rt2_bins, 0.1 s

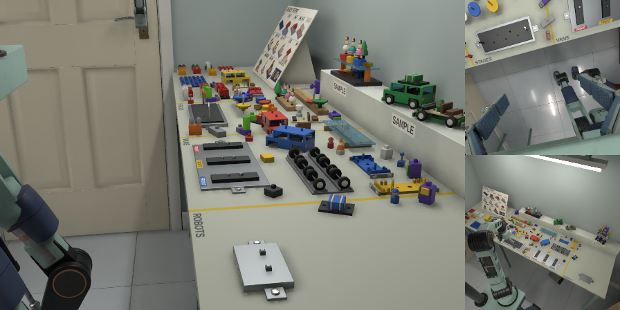R 354 248 261, 0 0 -100, 0 -100 0, 138. Base. Camera 393 -1022 349, 13 94 -32, 99 -14 -1

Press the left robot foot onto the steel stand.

0 128 128 128 128 128 128 0 128 128 128
